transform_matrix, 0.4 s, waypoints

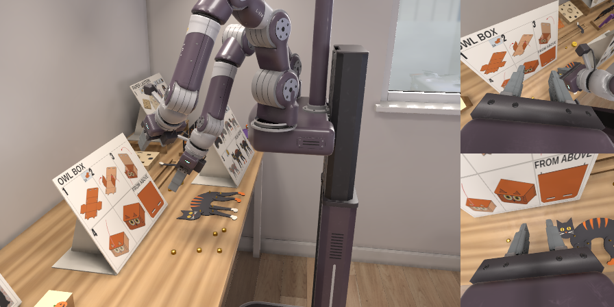R 355 197 958, 50 1 -87, 2 -100 0, 36. L 370 328 1133, 54 -52 -67, -69 -72 1, 50. Base. Camera -26 1334 1478, 17 -93 -33, -98 -18 0
right matrix: 0.867 0.017 0.499 0.355 0.013 -1.000 0.011 0.197 0.499 -0.004 -0.867 0.958; gripper: 0.036
left matrix: 0.487 -0.690 0.536 0.370 -0.459 -0.724 -0.515 0.328 0.743 0.005 -0.669 1.133; gripper: 0.050
base: 0.000 0.000 0.000

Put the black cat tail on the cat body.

right matrix: 0.867 0.017 0.498 0.356 0.012 -1.000 0.013 0.195 0.498 -0.006 -0.867 0.958
left matrix: 0.488 -0.690 0.535 0.371 -0.460 -0.724 -0.514 0.326 0.742 0.004 -0.671 1.134
base: 0.058 -0.029 0.000
